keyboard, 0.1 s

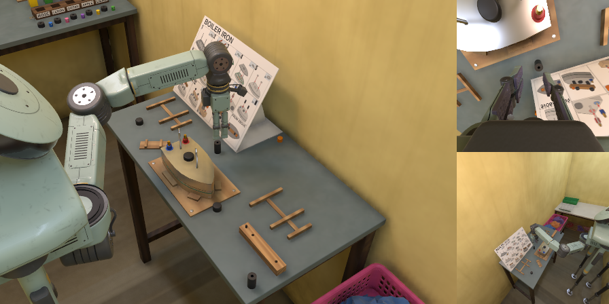R -28 914 1129, 0 100 0, -25 0 97, 38. Base. Camera 1023, 0 67 75, 100 0 0

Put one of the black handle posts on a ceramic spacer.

> a1 f7 w2
